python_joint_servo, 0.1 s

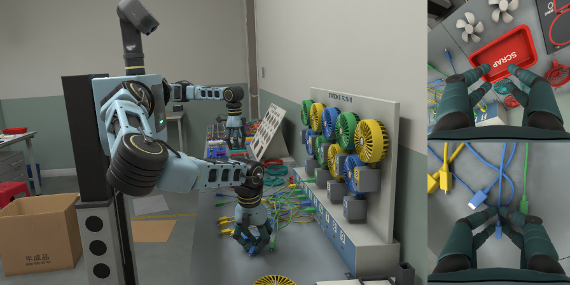R joints 37 70 -66 118 66 -65 70, 382 -251 820, 7 17 -98, 92 -40 0, 0, tips 18 -9 130, 19 7 130, -19 12 130, -19 -13 130. L joints 63 82 -67 125 84 -88 -76, 377 319 964, 0 0 -100, 48 88 0, 26, tips 18 21 131, 19 -21 131, -19 -21 131, -19 21 131. Torso joints 728. Base. Camera 304 -1063 1288, -2 98 -22, 100 0 -7
right.servo_j([0.643, 1.225, -1.147, 2.057, 1.153, -1.132, 1.219])
right.gripper.move(0.000)
right.move_thumb(0.018, -0.009, 0.130)
right.move_index(0.019, 0.007, 0.130)
right.move_middle(-0.019, 0.012, 0.130)
right.move_ring(-0.019, -0.013, 0.130)
left.servo_j([1.092, 1.432, -1.177, 2.188, 1.466, -1.541, -1.329])
left.gripper.move(0.026)
left.move_thumb(0.018, 0.021, 0.131)
left.move_index(0.019, -0.021, 0.131)
left.move_middle(-0.019, -0.021, 0.131)
left.move_ring(-0.019, 0.021, 0.131)
torso.move(0.728)
base.move(0.000, 0.000, 0.000)

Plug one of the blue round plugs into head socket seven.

right.servo_j([0.660, 1.187, -1.156, 2.048, 1.118, -1.201, 1.250])
right.gripper.move(0.018)
right.move_thumb(0.018, -0.018, 0.131)
right.move_index(0.019, 0.017, 0.132)
right.move_middle(-0.019, 0.018, 0.131)
right.move_ring(-0.019, -0.017, 0.131)
